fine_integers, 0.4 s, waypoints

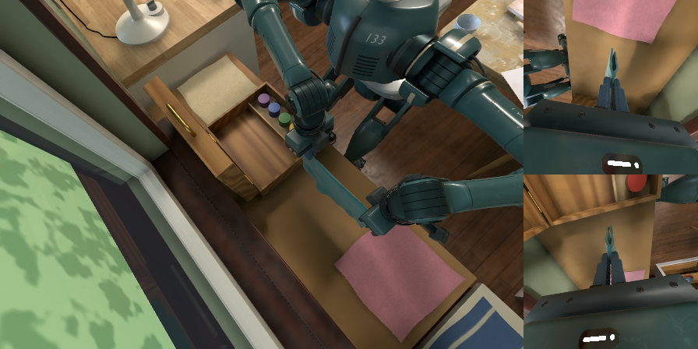R 405 145 206, 0 13 -99, -100 -1 0, 5. L 408 353 207, -1 -14 -99, 100 -1 -1, 5. Base. Camera 635 324 829, -14 -33 -93, -77 63 -10
40534,14534,20612,-21686,21428,1405,462,40759,35263,20710,21599,21461,-1536,465,0,0,0

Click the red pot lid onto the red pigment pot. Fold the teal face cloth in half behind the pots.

44587,-1055,20619,-21175,20741,146,392,44533,19800,20696,21105,20759,-47,436,-12,-5,0
